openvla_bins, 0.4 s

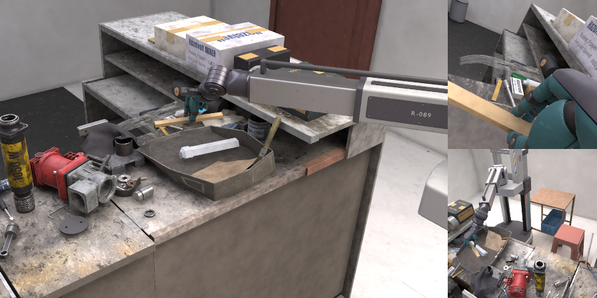R -109 -98 1624, -25 80 55, -26 -60 76, 15, tips 15 32 122, 24 62 123, 6 63 122, -8 29 64, -17 31 57. Camera 850, 4 -87 -50

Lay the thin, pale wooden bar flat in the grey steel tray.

127 146 163 114 131 125 2 128 128 128 128 128 128 128 128 128 128 128 128 128 128 128
